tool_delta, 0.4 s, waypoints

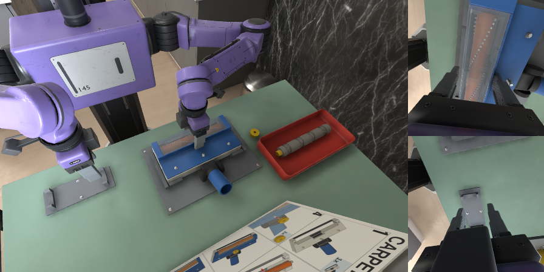R -248 478 224, 0 100 0, 48 0 -88, 47. L -5 545 368, 0 100 0, 47 0 -88, 67. Base. Camera 599, 4 83 56, 100 -5 0

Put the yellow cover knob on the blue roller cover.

R500500500500500500500 L500500492500500500505 B500500500
